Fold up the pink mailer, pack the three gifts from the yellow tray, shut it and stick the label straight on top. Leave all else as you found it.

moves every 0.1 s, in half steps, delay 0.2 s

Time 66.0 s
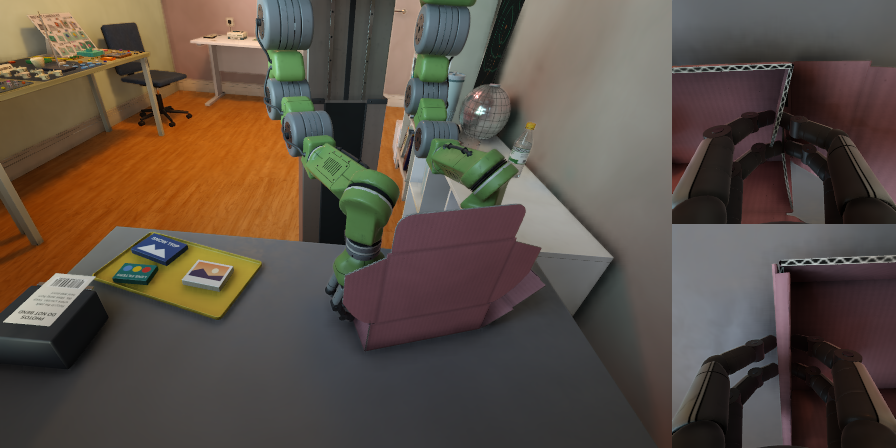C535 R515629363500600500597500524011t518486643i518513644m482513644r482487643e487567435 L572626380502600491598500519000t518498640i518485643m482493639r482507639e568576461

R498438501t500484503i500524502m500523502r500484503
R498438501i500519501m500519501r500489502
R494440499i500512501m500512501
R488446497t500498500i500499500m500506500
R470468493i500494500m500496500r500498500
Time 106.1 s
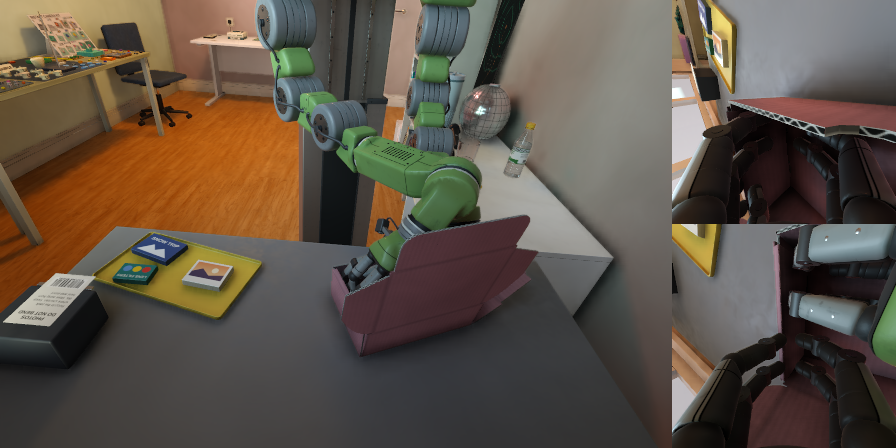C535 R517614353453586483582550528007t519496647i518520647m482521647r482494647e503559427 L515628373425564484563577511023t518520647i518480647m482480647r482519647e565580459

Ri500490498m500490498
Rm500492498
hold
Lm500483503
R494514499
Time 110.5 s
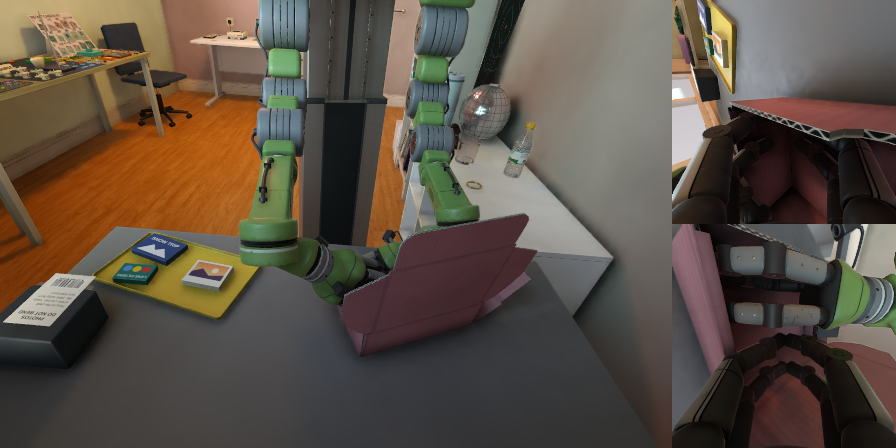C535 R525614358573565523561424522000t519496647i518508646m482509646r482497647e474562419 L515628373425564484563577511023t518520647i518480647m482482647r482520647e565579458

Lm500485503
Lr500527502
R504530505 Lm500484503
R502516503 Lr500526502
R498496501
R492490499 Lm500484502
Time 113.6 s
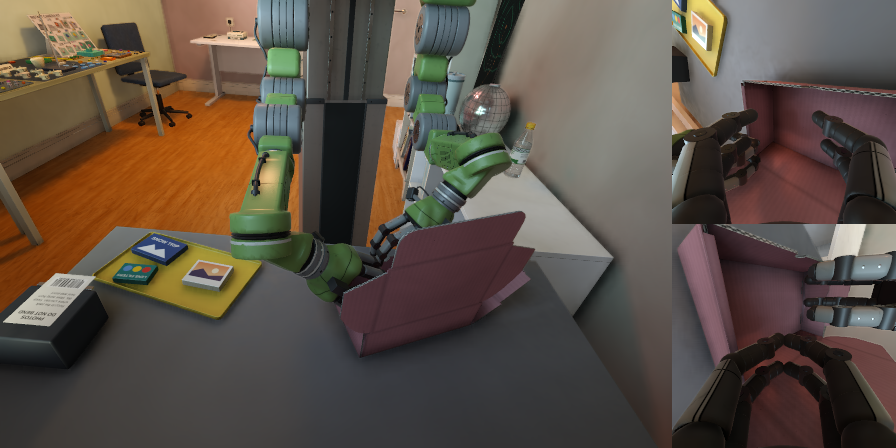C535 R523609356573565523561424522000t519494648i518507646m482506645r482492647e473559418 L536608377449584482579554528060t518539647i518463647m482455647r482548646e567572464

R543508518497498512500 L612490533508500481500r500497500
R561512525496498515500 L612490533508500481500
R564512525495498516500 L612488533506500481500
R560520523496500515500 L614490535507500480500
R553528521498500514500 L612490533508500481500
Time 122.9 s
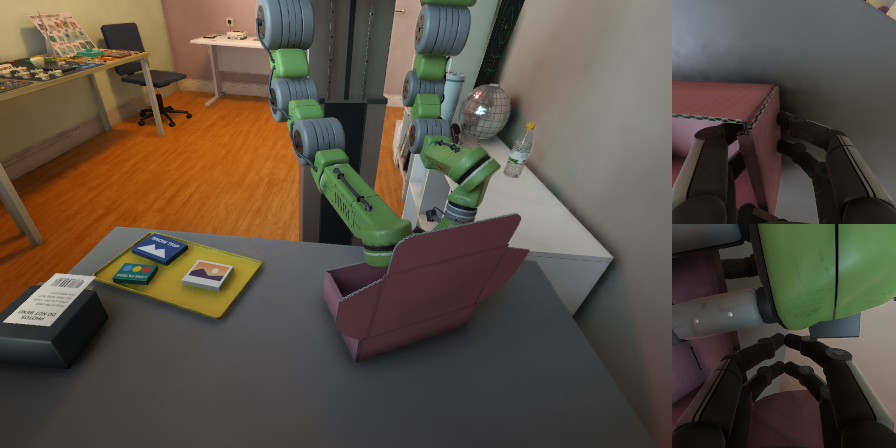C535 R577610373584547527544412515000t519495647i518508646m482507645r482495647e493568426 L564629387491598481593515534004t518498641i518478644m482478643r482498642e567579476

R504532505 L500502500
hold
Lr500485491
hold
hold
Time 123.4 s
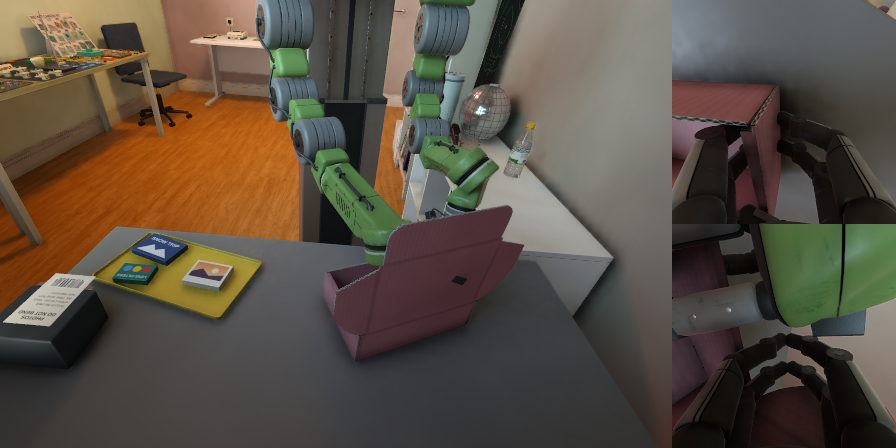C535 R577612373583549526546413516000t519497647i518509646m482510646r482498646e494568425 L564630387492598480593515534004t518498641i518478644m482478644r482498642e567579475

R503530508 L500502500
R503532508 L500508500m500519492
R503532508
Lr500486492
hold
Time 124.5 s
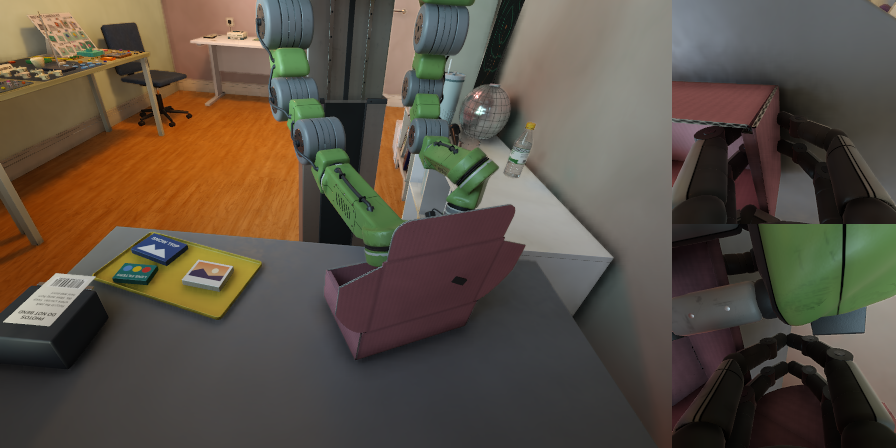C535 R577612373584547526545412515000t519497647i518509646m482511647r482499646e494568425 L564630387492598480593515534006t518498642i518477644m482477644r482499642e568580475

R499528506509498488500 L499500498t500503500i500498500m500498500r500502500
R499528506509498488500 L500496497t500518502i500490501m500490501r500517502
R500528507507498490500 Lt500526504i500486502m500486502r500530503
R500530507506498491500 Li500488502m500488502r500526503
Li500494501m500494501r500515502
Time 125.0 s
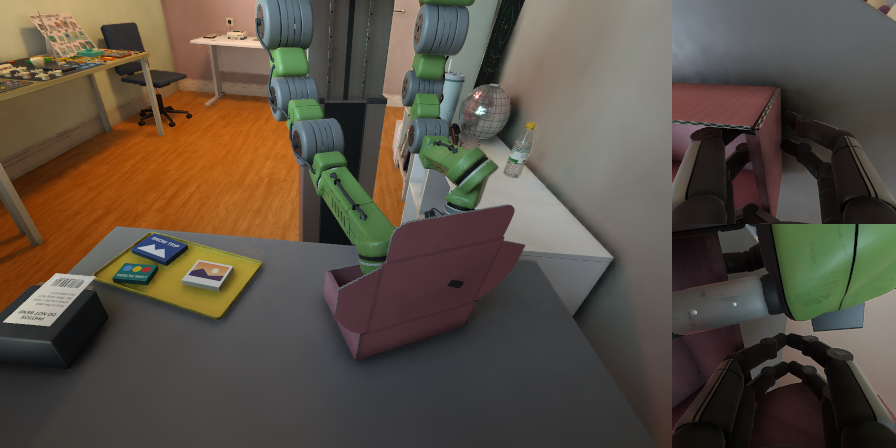C535 R577611373587541527539409513000t519497647i518509646m482511647r482499646e493568424 L564630387491598480593515534023t518510643i518471645m482471644r482508643e567580476

L502500499t500504501i500500501m500500501r500504501
Li500502501m500502501
Li500504501m500504501
Li500504500m500504500
Li500505500m500505500
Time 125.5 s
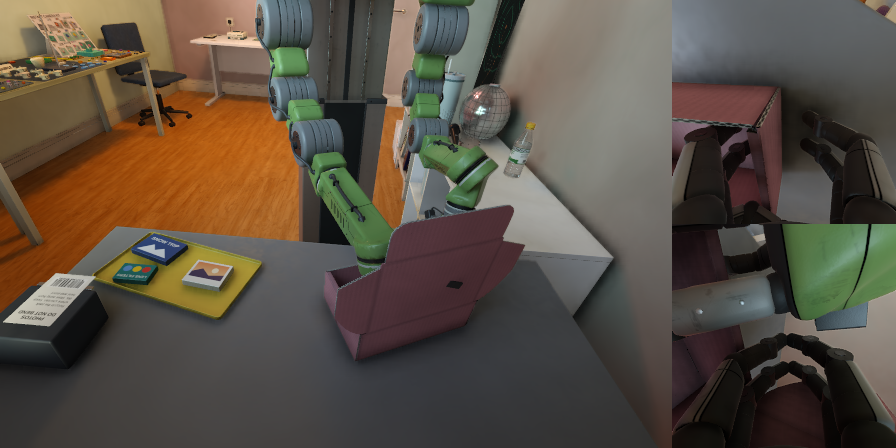C535 R577611373588540527538408513000t519498647i518510646m482511647r482499646e493569424 L564630388492598480593515534048t518527646i518464647m482464647r482528646e567579476

Li500505500m500505500
L504504495i500505500m500505500
L505506494i500504500
L505506494
hold
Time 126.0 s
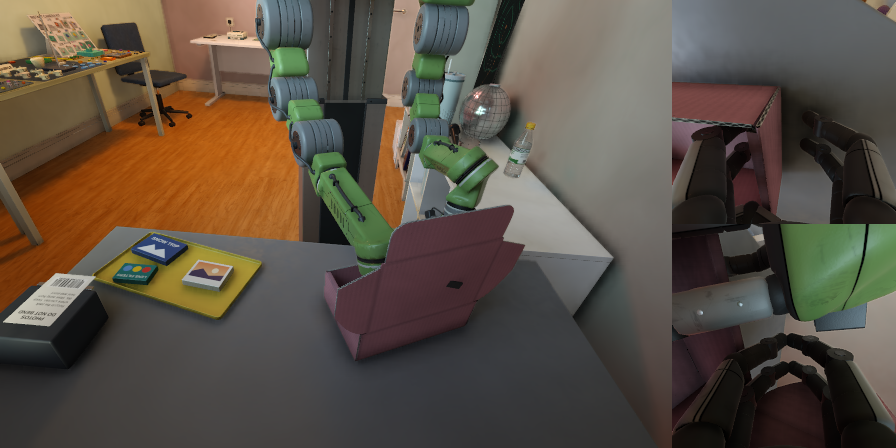C535 R577611373588540527538408513000t519498647i518510646m482511647r482499646e493569424 L564630387491598480593515534041t518527646i518470647m482470647r482528646e567579475

hold
Lt501501501
hold
R503522508e502496493 L502494499e500496500
R503506508e502480493 L502478499e500480500
R502484509e501468494 L502460496e500464500
R500466507e500460497 L502452499e500454500
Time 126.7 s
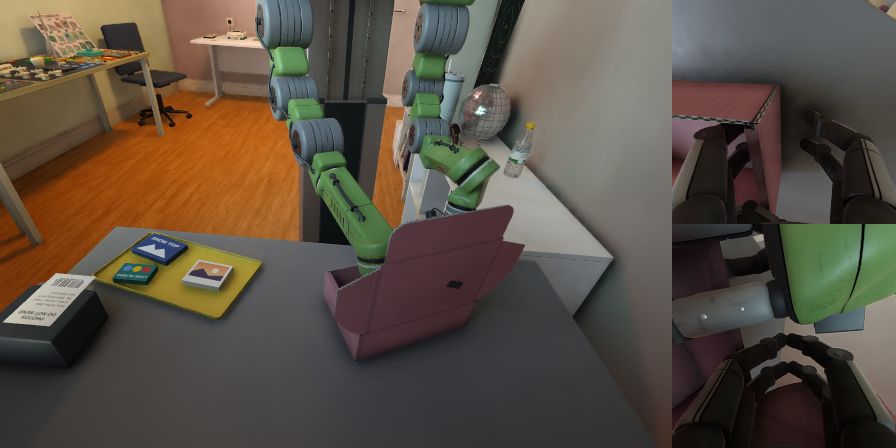C535 R577611373587540527538408512000t519497647i518509646m482511647r482499646e493568424 L564629387492598480593515534040t519528647i518472647m482472647r482528646e568579475

R500452507e500456497 L500450503e500454500
R498458507e501456494 L496458505e501456502
R498476507e502470493 L498476504e500472500
Re502488493
hold
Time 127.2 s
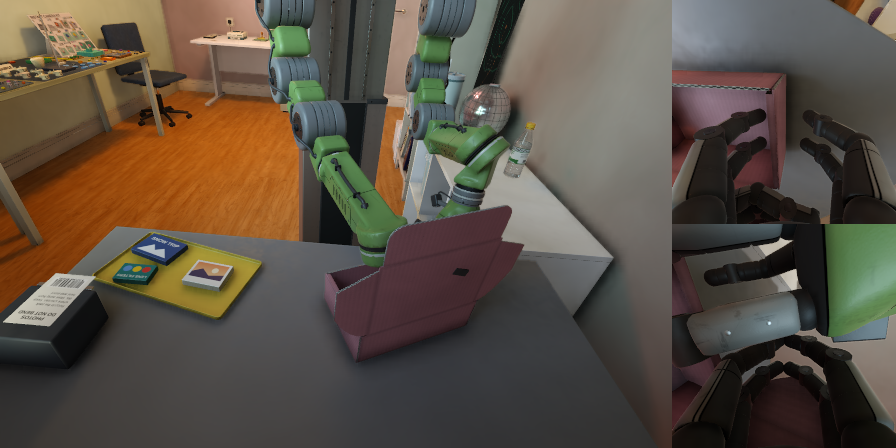C535 R577603373588538529536407511000t519495647i518508646m482506645r482492647e493558424 L565618386491598480593515534040t519528647i518472647m482472647r482528646e568569475

hold
hold
R456494491492498519500t500498499i500499500m500501501r500501499 L492490509i500499500r500501501
R413490477483496538500t500493499i500505500m500506501r500495499 L486478515t500506500i500494500m500494500r500506501
R390488470480494547500t500488499i500510500m500512501r500490499 L489450518t500512499i500488500m500489500r500512500
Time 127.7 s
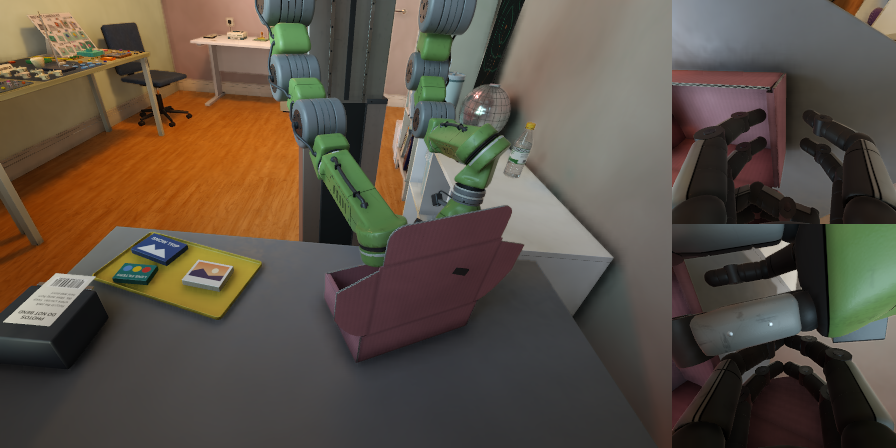C535 R577603373588538529537408511000t519495647i518508646m482506645r482492647e493557424 L565618386491598481593515534040t519528647i518472647m482472647r482528646e568568475

R388492471481494549500t500484500i500516501m500516501r500485500 L504430519502500499500t500512500i500488500m500488500r500512500
R390494473481494549500t500482500i500518501m500519501r500482500 L543436518508498497500
R390496477482492546500t500482500i500519500m500519500r500481500 L582456516514498495500t500503500
R389498488482490539500t500482500i500519500m500519500r500480500 L605474517518498494500m500498500
R388498501484488532500t500482500i500519500m500519500r500480500 L612480516520498493500
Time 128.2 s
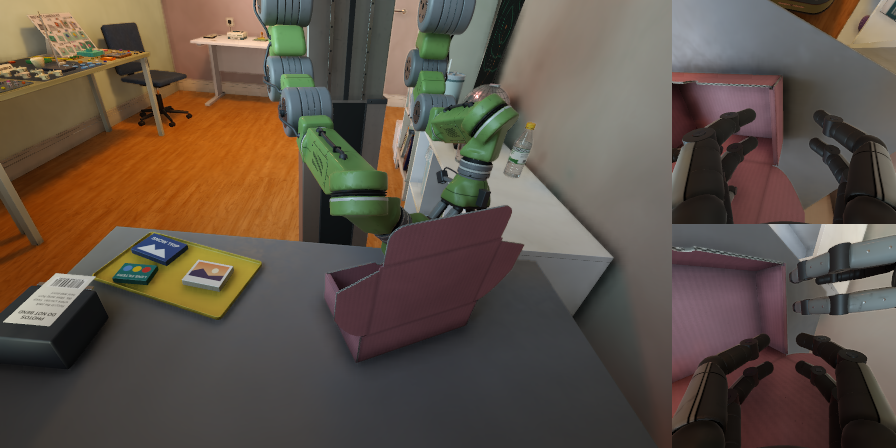C535 R549602366564573523568432527034t519474647i518524647m482524647r482476647e487552425 L568605391493598483593513535065t519541647i518460647m482460647r482540647e568563477

R388502517485486524500t500483500i500518500m500518500r500482500 L610482517520498490500
R388502527485484516500 L602482516518498491500
R386506535487482512500 L564488512
R388506537490482510500 L525494506505500496500
R388506537490482510500
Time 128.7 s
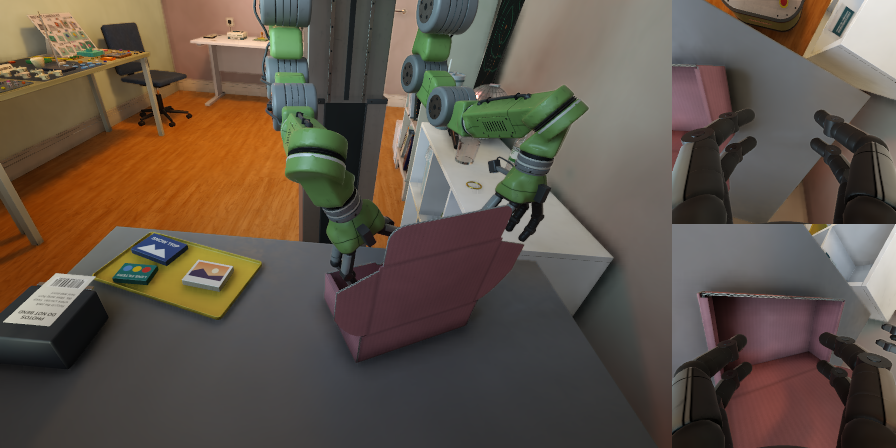C535 R521602368544588517577453543082t519450647i518549647m482549647r482451647e479552432 L596601394499600499593502538066t519541647i518459647m482459647r482541647e575556468

R389506535490482510500 L498500501
R389506535490480510500
R389508535492480509500
R390506537492482509500
R390506537490482510500
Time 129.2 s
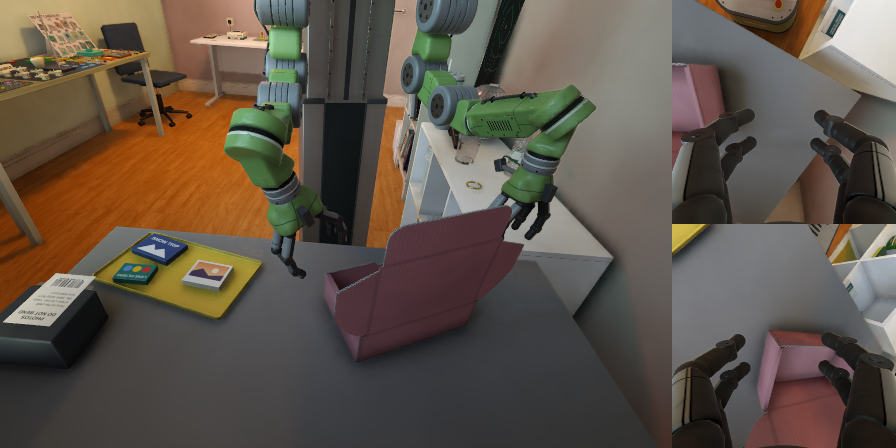C535 R492604377535593515572463559084t519449647i518550647m482550647r482450647e471555444 L597601395500600500593500537066t519541647i518459647m482459647r482541647e576555467

R389506538490480510500
R389506538493480510500
R390506537493480510500
R389506535493480510500e484504522
R389508535493480510500e484502519
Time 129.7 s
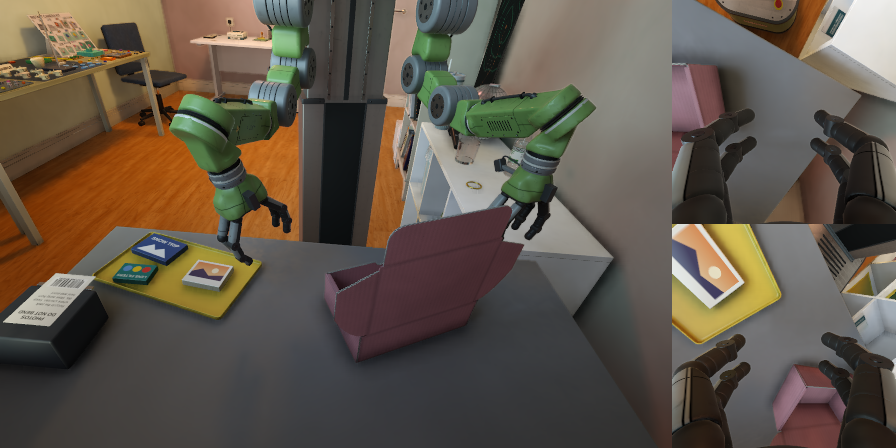C535 R465606387526596512564474572084t519449647i518550647m482550647r482450647e465557453 L597601395500600500593500538066t519541647i518459647m482459647r482541647e576555467

R390506537493482510500e485502516
R390506537494482512500e482504513
R389504535492480513500e482504509
R389506535494480512500e480502507
R390506537494480512500
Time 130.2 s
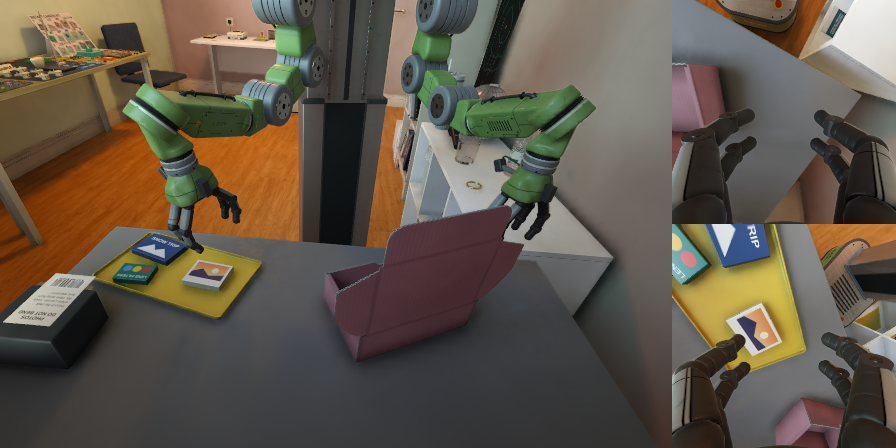C535 R437608395517598509553483583084t519449647i518550647m482550647r482450647e461558458 L597601395500600500593500538066t519541647i518459647m482459647r482541647e576555467

R390506537494480512500
R390506537494480512500
R389504535494482512500
R396504535496482511500
R432502523497488510500
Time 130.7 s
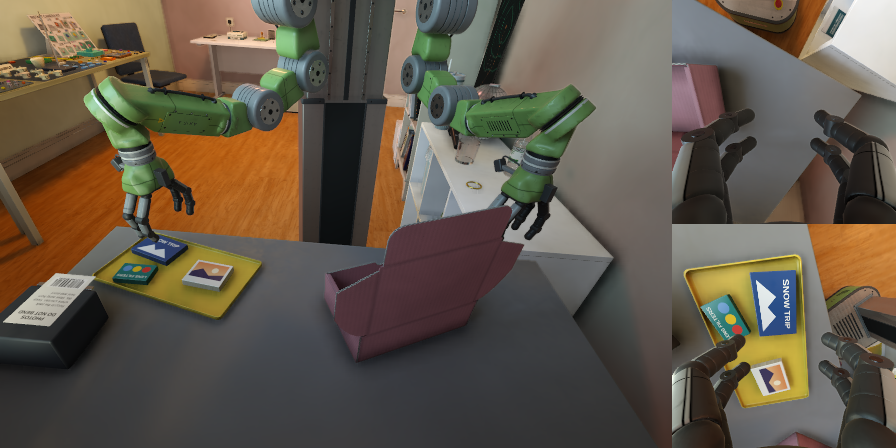C535 R409610404507600506539492592084t519449647i518550647m482550647r482450647e455561458 L597601395500600500593500538066t519541647i518459647m482459647r482541647e576555467

R473500510
hold
hold
R502498503500500500500
hold
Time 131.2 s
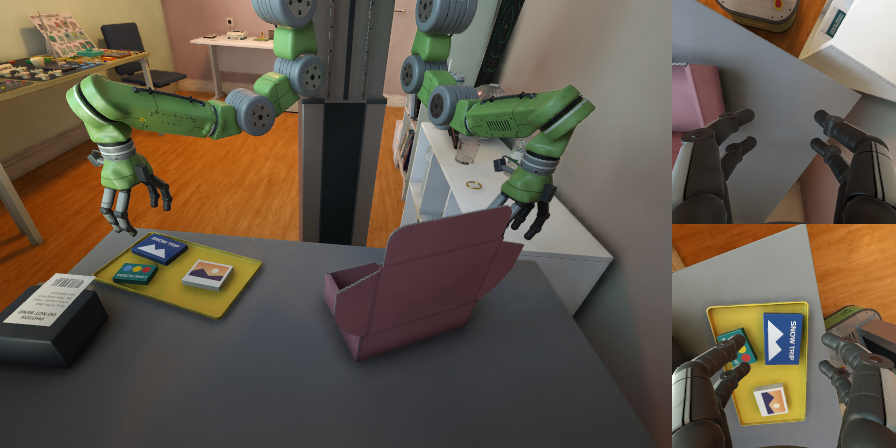C535 R397610408502600504533495594084t519449647i518550647m482550647r482450647e450564458 L597601395500600500593500538066t519541647i518459647m482459647r482541647e576555467

hold
hold
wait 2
R503498500 L501496504
L499496506
hold
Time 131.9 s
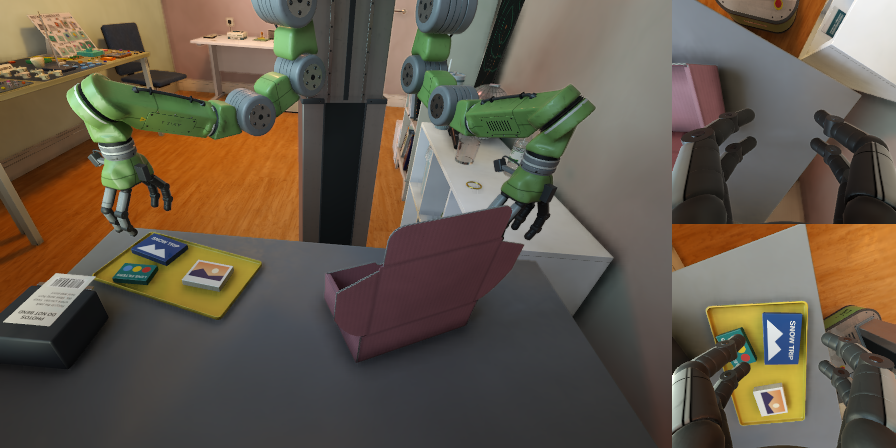C535 R397610408502600504533495594084t519449647i518550647m482550647r482450647e450564458 L597601395500600500593500538066t519541647i518459647m482459647r482541647e576555467

hold
hold
R503538500500504500500t500501500i500499500m500499500r500501500
R503574500500508500500
R503582500501508502500
R500564500
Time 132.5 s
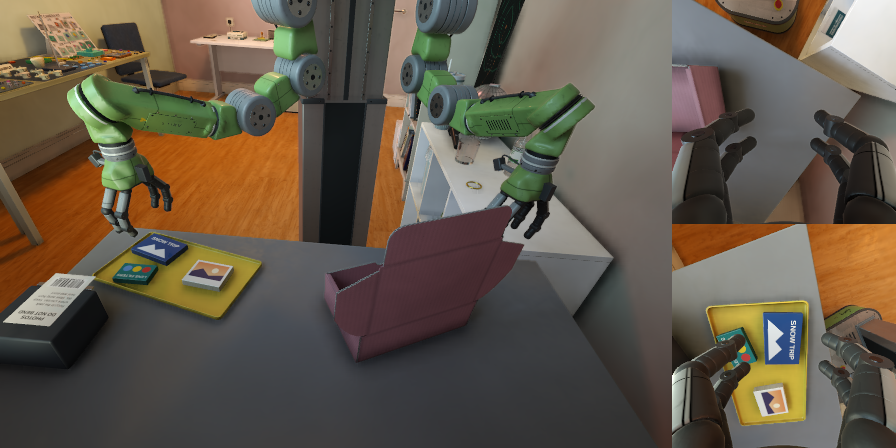C535 R397612408502600504534495594084t519449647i518550647m482550647r482450647e451565458 L597600395500600500593500538066t519541647i518459647m482459647r482541647e576555467

R501550502498502501500
R502540503
R501522502
hold
hold
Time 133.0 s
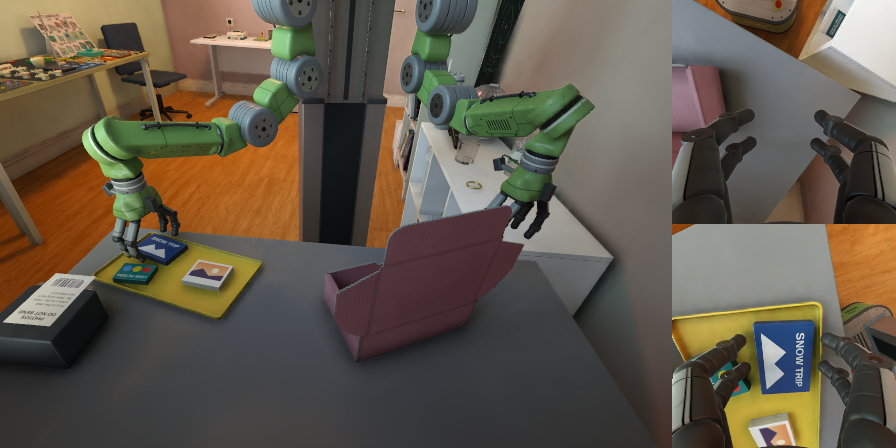C535 R398629408502600505538495592083t519450647i518549647m482549647r482451647e452572459 L596600395500600500593500538066t519541647i518459647m482459647r482541647e576555467

hold
Rt500505500i500495500m500495500r500505500
Rt500511500i500489500m500489500r500511500
R500500500498500501500t500511500i500488500m500488500r500512500
R499502498t500508500i500490500m500502500r500505500
R498502497496500501500t500499500i500499500m500499500r500501500
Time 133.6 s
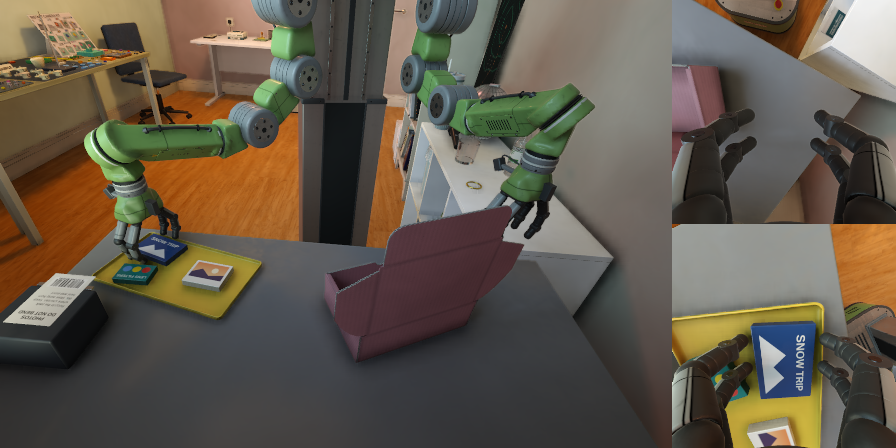C535 R398630408502600505538495592075t519455647i518546647m482547647r482455647e452572459 L597600395500600500593500538066t519541647i518459647m482459647r482541647e576555467

Rt500503499i500492499m500492499r500507499
R499502498496500501500t500508498i500484498m500483498r500514498
Rt500512498i500480497m500479497r500518497
Rm500481499
R501504502i500482498m500483499
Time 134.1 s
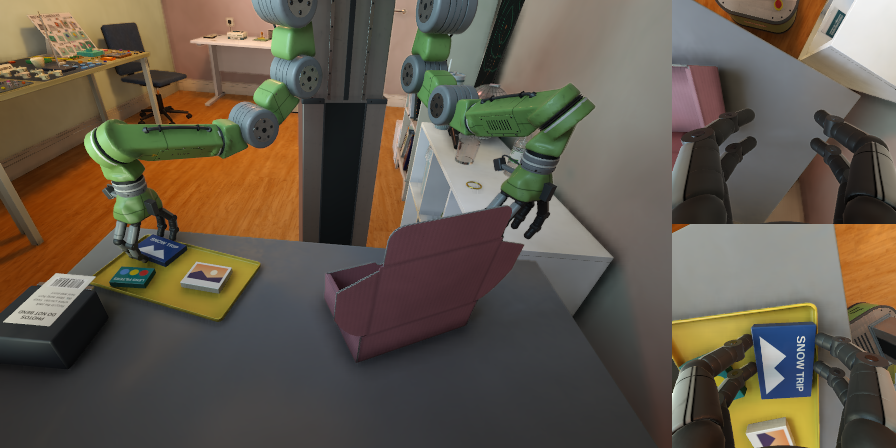C535 R397630407501600503538497593066t519460646i518542646m482543646r482460646e452572459 L597600395500600500593500538066t519541647i518459647m482459647r482541647e576555467

hold
hold
R501494502
R501480502500500500500
R500460500
R498444501
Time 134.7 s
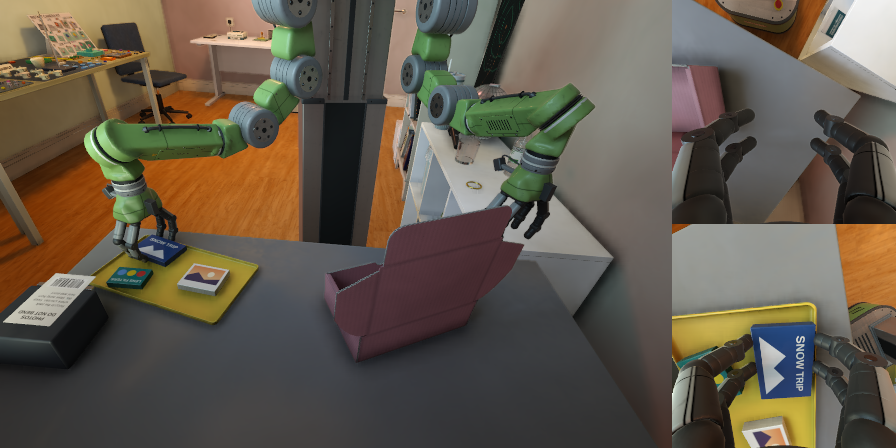C535 R397629407501600503538497593064t519460646i518541646m482541646r482460646e452572459 L597600395500600500593500538066t519541647i518459647m482459647r482541647e576555467

R501436502
R502436503
R501456502
hold
hold
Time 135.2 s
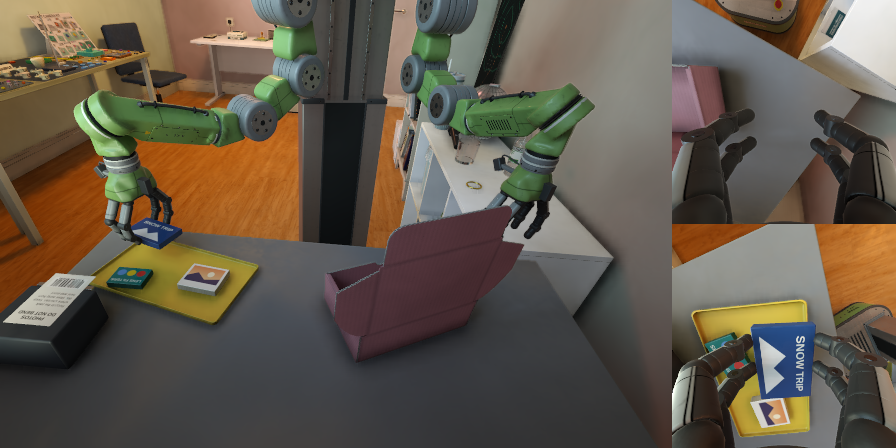C535 R397615407501600502538498593064t519460646i518541646m482541646r482460646e451568458 L597600395500600500593500538066t519541647i518459647m482459647r482541647e576555467

hold
hold
R513460500500498500500
R531426494500494500500
R562432483500490500500
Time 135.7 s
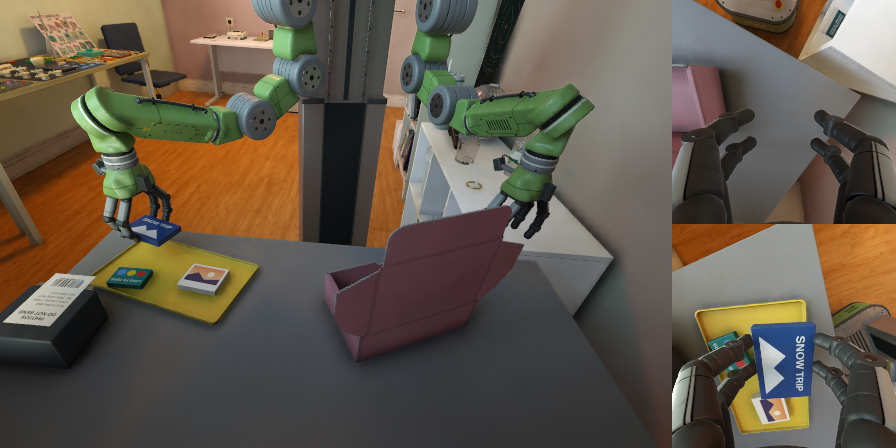C535 R397615407501600503537497593064t519460646i518541646m482541646r482460646e451567458 L596600395500600500593500538066t519541647i518459647m482459647r482541647e576555467

R592464476500486500500
R608488471500482500500
R612494469499480498500
R613498468500482497500
R614498469500482497500
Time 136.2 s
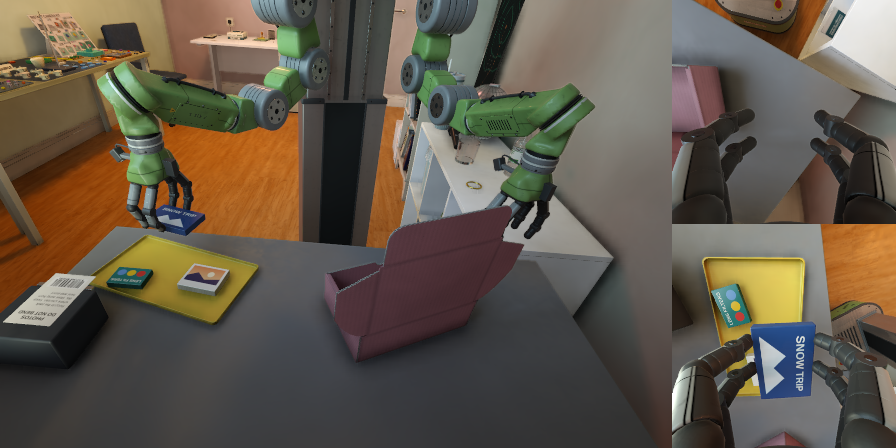C535 R417604401500600503527497596064t519460646i518541646m482541646r482460646e458561460 L597600395500600500593500538066t519541647i518459647m482459647r482541647e576555467

R614498469499482498500
R613498471499482498500
R613498471499480498500
R614498469500480497500
R613498468500482497500
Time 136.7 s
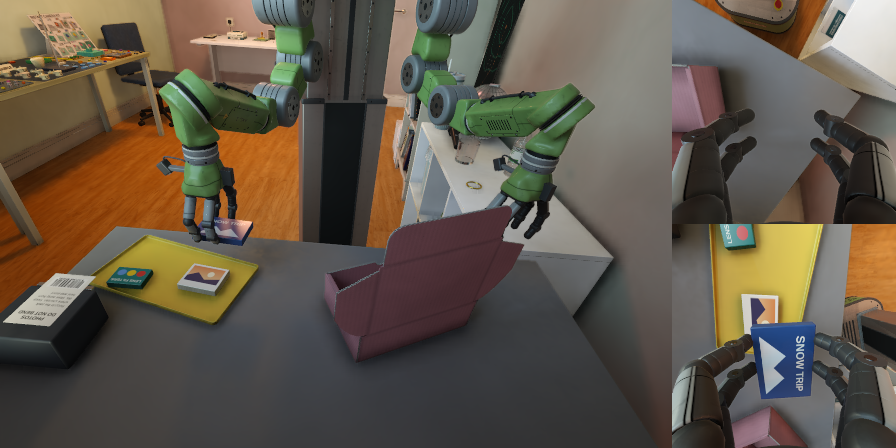C535 R445603392500600503511497599064t519460646i518541646m482541646r482460646e466560462 L597600395500600500593500538066t519541647i518459647m482459647r482541647e576555467

R613498468499482498500e518502474 Le502498499
R612500469499482498500
R613498471499482498500
R613496471499482498500
R613498471499480498500
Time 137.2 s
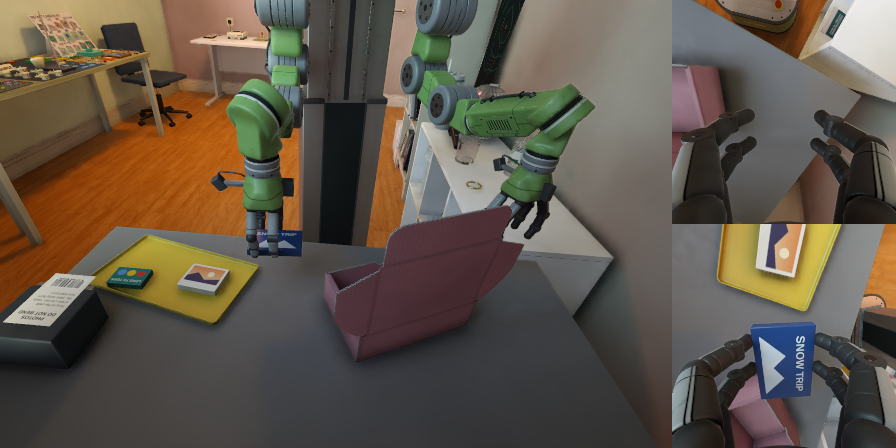C535 R473604383499600503495497600064t519460646i518541646m482541646r482460646e470560457 L597600395500600500593500537066t519541647i518459647m482459647r482541647e576555467

R612498469500480497500
R612498469500482497500
R612496469499482498500
R612498469499482498500
R610496467499482498500
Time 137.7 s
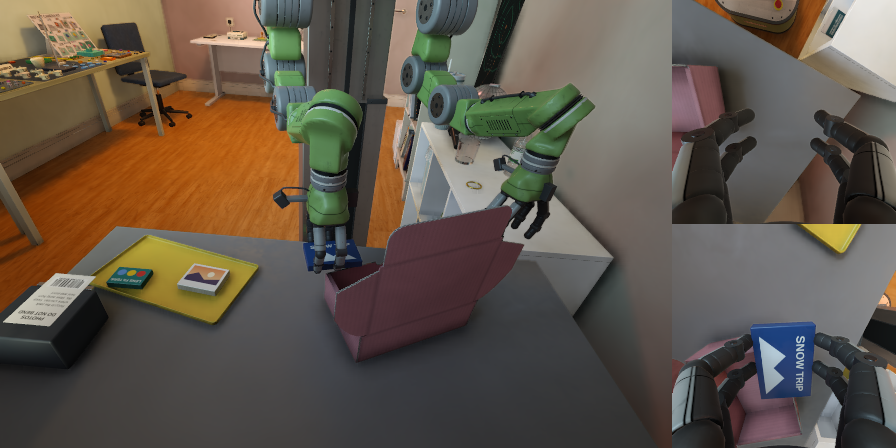C535 R502603375499600503478496598064t519460646i518541646m482541646r482460646e479557446 L597600395500600500593500538066t519541647i518459647m482459647r482541647e576555467

R609500469499482498500
R600512473499484498500
R583532478498486497500
R548554487498492497500
R516574495
